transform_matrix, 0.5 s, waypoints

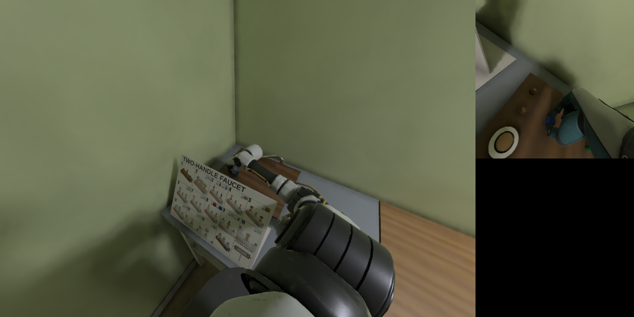R 467 -496 28, 0 0 -100, 100 7 0, 8, tips 15 29 124, 16 60 125, 6 44 72, -10 40 64, -21 39 58. Base. Head -48 42. Camera 48 -68 689, 50 -55 -67, -74 -67 0
matrix: -0.072 0.997 0.001 0.467 0.997 0.072 -0.001 -0.496 -0.001 0.001 -1.000 0.028; gripper: 0.008; thumb: 0.015 0.029 0.124; index: 0.016 0.060 0.125; middle: 0.006 0.044 0.072; ring: -0.010 0.040 0.064; little: -0.021 0.039 0.058
base: 0.000 0.000 0.000
head: -0.837 0.733

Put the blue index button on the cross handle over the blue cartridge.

matrix: -0.377 0.926 0.004 0.463 0.926 0.377 -0.002 -0.459 -0.004 0.003 -1.000 0.114; gripper: 0.000; thumb: 0.016 0.041 0.121; index: 0.017 0.051 0.123; middle: 0.006 0.044 0.066; ring: -0.010 0.040 0.059; little: -0.021 0.040 0.053
head: -0.835 0.733
